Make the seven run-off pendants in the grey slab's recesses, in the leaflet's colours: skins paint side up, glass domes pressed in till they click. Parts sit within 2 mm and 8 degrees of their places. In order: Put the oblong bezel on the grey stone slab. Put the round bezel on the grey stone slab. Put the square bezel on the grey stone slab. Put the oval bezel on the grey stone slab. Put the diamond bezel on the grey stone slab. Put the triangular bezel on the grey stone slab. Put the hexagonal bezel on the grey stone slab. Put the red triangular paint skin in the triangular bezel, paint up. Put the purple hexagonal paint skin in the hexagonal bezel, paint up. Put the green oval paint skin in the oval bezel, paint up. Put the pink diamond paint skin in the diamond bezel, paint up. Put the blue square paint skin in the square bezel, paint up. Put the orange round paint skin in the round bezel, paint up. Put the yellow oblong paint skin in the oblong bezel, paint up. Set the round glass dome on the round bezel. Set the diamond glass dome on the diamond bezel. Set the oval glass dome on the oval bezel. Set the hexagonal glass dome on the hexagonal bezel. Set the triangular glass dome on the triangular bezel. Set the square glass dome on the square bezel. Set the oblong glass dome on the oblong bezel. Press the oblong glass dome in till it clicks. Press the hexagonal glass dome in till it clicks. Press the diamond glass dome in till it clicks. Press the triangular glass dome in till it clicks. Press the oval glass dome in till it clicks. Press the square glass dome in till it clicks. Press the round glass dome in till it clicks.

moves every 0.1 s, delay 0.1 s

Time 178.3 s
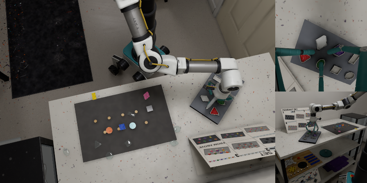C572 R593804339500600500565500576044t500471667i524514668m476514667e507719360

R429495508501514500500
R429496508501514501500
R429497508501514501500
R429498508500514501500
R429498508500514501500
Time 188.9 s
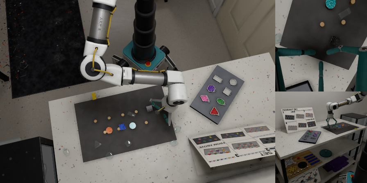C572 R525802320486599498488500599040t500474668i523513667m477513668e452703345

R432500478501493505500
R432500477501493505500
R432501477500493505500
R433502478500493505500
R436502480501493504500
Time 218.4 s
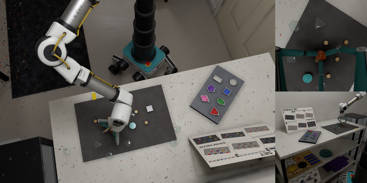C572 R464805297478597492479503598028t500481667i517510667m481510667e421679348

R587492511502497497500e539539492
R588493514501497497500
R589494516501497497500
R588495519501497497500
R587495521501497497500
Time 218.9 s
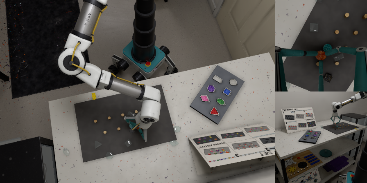C572 R498802301482598494475501597028t500481667i517510667m481510667e437695346

R587496524501497497500
R586496526501497497500
R586497528501497497500
R585497530501497497500
R584497533501497497500
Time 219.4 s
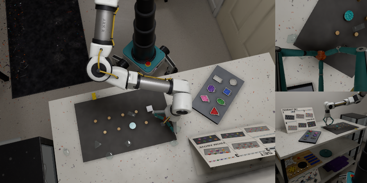C572 R534801310487599495471500596028t500481667i517510667m481510667e460708345

R583497535501497496500
R582497537501497496500
R581498540501497496500
R579499542501497497500
R578499544501497497500
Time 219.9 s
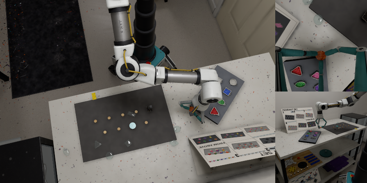C572 R568801324491600497467500594028t500481667i517510667m481510667e487714350

R577500546500497497500
R576500549500497496500
R574501551501497496500
R572500552501497496500
R566501551501497497500
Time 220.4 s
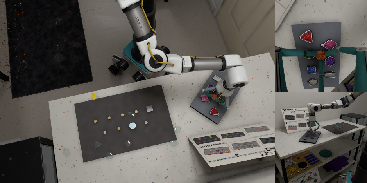C572 R600802343495600499463500593028t500481667i517510667m481510667e514716361

R559501547500498497500
R548502541500498497500
R539504534
R526508524500499498500i496497499m505497497
R516510515
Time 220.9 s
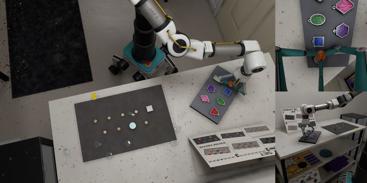C572 R623803361498600500460500592028t500481667i517510667m481510667e535712376

R507508508
R502504504
hold
hold
hold
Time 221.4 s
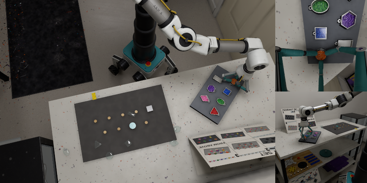C572 R628806365500600500460500592028t500481667i518510667m482510666e540711381

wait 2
R499500502
R499502503
hold
R500502502
R500502502
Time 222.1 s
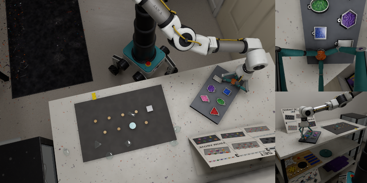C572 R628807365500600500460500592028t500481667i518510667m482510666e540712381

R500502501
Ri496497497m504497498
R499500501
hold
hold
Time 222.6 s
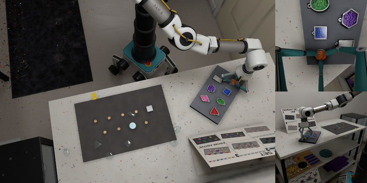C572 R628808365500600500460500592028t500481667i518509667m482510666e540711382

hold
R499499501
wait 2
Rt500502499i498499499m502499499
Rt500501500i499500500m501500500
Rt500499500i501500500m499500500
Rt500498500i502501500m498501500
Rt500497500i503501500m497501500
Rt500494500i504503500m496503500
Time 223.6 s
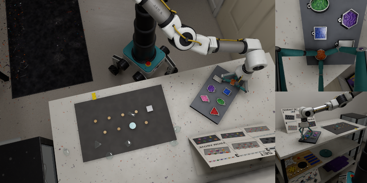C572 R628808365500600500460500592030t500480667i518510667m481510666e540712382

Rm498502500
Rm499501500
Rm500501501
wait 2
R492492501500498500500t500501500i499499500m501499500
R482487500500496500500t500504498i495497498m505497498
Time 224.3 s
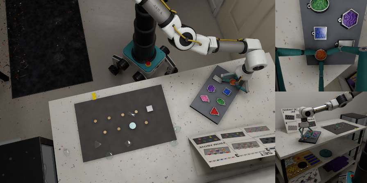C572 R628808365500600500460500592040t500474667i522513667m477514667e540712382

R465487498499493500500t500501500i499499500m501499500
R448490496499490500500t500500501i501501501
R432494495499486500500
R421494493499484500500
R414495493499482500500
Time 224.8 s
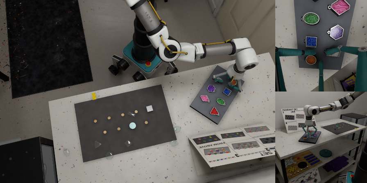C572 R613805363500600498451502587037t500475667i521512667m479512667e522719370

R411495493499481501500
R410496494499481501500
R410497494498481501500
R410498494498481501500
R410498494499481501500
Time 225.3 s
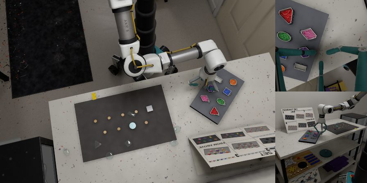C572 R578803359501600496430504571037t500475668i522512667m479512667e486721355

R410497494499481502500
R411498494499482502500
R411498494498482502500
R410499493498481501500
R410499493498481501500
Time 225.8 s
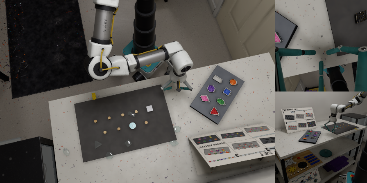C572 R541803356501600494414504550037t500475668i522512667m479512667e452709348

R410499493498481501500
R411499494498481502500
R411499493498482502500
R411500493498482502500
R411500493498481502500
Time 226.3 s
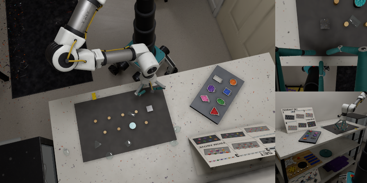C572 R504803352502600491403504526037t500475668i522512667m479512667e425686348

R410501494498481502500
R410501494499481501500
R411502493499482501500
R412502493498482502500
R417502494498483502500
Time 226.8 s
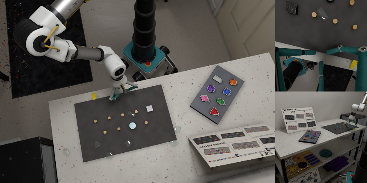C572 R468804348503599488400503500037t500475668i522512667m479512667e412659351

R424502495498484502500
R435502497499486502500
R447503498500489501500
R461504499500492501500
R473505500500494501500
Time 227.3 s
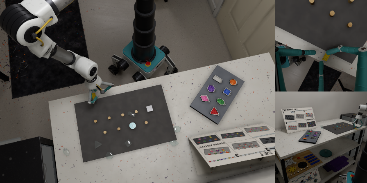C572 R438806344503599486402500478037t500475668i522512667m479512667e410647354

R485503500
R494501500
hold
hold
hold
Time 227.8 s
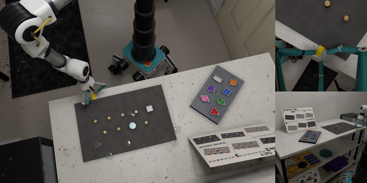C572 R431807344503599486404499473037t500475668i522512667m479512667e409647355

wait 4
R503499500
hold
hold
hold
R502505499503500498500
R503512498506501497500
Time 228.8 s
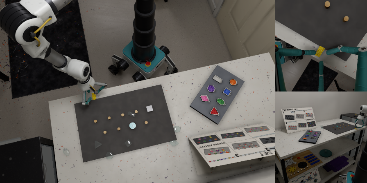C572 R432807344503599486404499473037t500475668i522512667m479512667e409647355

R503516497
R503515498
R503511499
R503508500
R502505500500500500500
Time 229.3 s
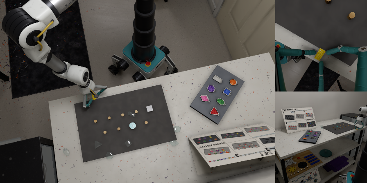C572 R432814343506599492403503474037t500475668i522512667m479512667e409652354

R502502500
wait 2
R502500502i501501503
R501500502
Ri502502504
hold
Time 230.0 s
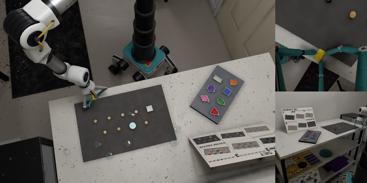C572 R432814343506599491403503474036t500475668i521511666m479512667e410653354

hold
Ri501503504
Ri501504504
hold
Rt500505500i496500502m504498500
Ri496499501
Rt500505500i496499501m504497500
Rt500505500i496499501m504497500
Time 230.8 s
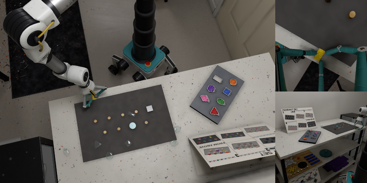C572 R431814343506599491404503474030t500479668i519510666m482511667e409653354

Rt500501500m504497500
Rt500501499i500500501m501499499
Rt500503498i498499500m502498498
Ri499499500
Rt500503499i498499500m502498499
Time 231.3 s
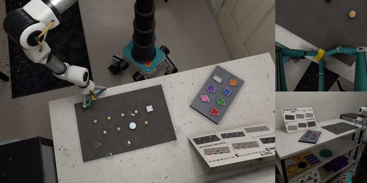C572 R431814343506599492404503474025t500482667i517510666m485510667e409653354

hold
hold
R502500501i499498500m502497499
hold
hold
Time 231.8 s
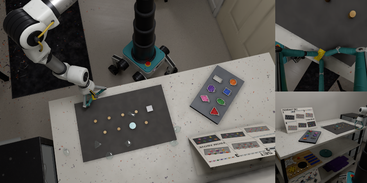C572 R432814343506599492403504474023t500483666i515510666m486510667e409653354

hold
R502498501
R503495500
R504491498
R505487494t500504499
R508484488
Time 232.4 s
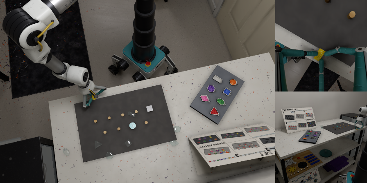C572 R432814343506599492404504474022t500482667i515509666m487509667e409653354

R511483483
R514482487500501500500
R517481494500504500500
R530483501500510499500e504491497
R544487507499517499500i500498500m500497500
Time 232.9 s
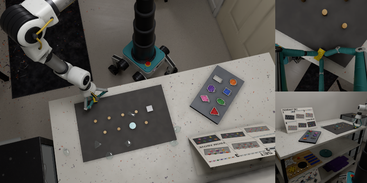C572 R435807338506600492403504475022t500483667i515509666m487509667e411646353

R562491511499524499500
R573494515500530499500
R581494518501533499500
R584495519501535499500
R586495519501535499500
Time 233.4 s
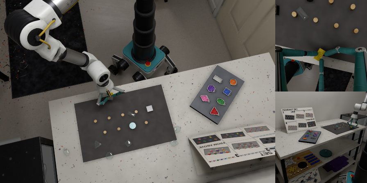C572 R460804341505599490401506508022t500482667i515509666m487509667e413651351

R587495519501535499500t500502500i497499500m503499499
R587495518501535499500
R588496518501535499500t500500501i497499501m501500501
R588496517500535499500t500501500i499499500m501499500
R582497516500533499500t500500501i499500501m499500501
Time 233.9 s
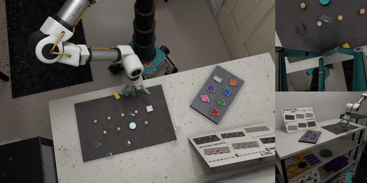C572 R495802349502599490417507555015t500487666i512507666m489506666e418680352

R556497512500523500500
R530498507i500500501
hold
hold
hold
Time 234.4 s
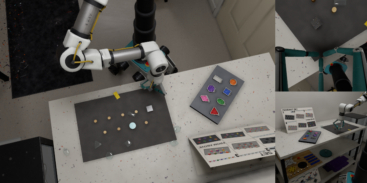C572 R516802353499600490437507577015t500487667i512507668m488506667e430702354

hold
Rt500495500i504502500m496503500
Rt500489500i509505500m491506500
Rt500490500i509505500m491505500
Rt500494500
Rm498501500
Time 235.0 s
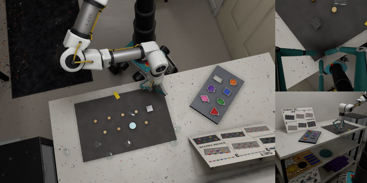C572 R516802353499600490437507577033t500477667i520511668m480511667e430702354

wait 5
R499499502
hold
hold
R499499501
hold
hold
R491497500499509500500
R481496499499519499500
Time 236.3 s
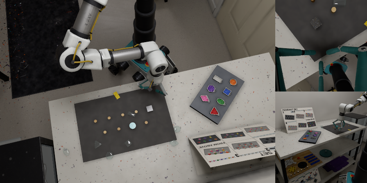C572 R516802353499600490437507578037t500475668i522512668m478512667e430701354

R469495498499529498500
R462496497498536497500
R458497496498541497500
R456498495499543497500
R455499495499543496500
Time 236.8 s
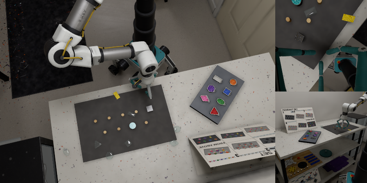C572 R502801351498599489477510597037t500475668i522512668m478512667e422693354

R455501496500543496500
R455502496500543496500
R456503495500543495500
R455504495500543495500
R456505495500543495500
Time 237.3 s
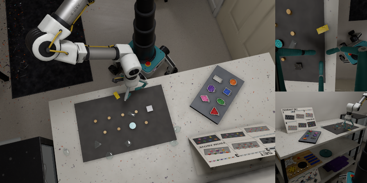C572 R484802349497599490538510592037t500475668i522512668m478512667e414676354

R458506496501541495500
R461507496501538495500
R468508497501530496500
R477507498501522497500
R487505500
